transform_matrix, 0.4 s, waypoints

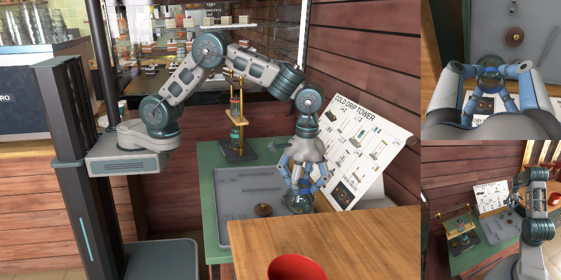R 587 -311 149, 0 0 -100, 61 79 0, 49, tips 0 -33 157, 34 0 157, 0 35 157, -34 0 157. Camera 300 -1021 625, 3 91 -41, 100 -6 -4
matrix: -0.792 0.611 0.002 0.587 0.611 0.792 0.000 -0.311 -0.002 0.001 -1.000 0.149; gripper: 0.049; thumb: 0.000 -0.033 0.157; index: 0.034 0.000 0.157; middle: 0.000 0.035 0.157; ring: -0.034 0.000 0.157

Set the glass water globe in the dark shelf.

matrix: -0.792 0.611 0.001 0.553 0.611 0.792 0.000 -0.210 -0.001 0.001 -1.000 0.246; gripper: 0.034; thumb: 0.000 -0.011 0.148; index: 0.002 0.000 0.142; middle: 0.000 0.002 0.142; ring: -0.001 0.000 0.141
